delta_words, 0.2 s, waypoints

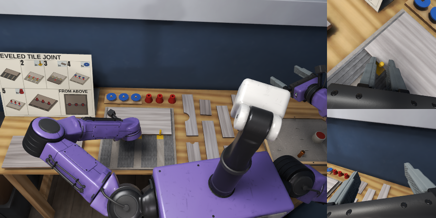R 488 655 703, -33 29 90, 89 -21 40, 94. L -149 1005 662, -35 82 46, 80 0 60, 24. Base. Camera 1048, 5 78 62, 100 -6 0

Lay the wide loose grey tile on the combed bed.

R right 0 L left 1 up 25 tipaway 1 tipright 1
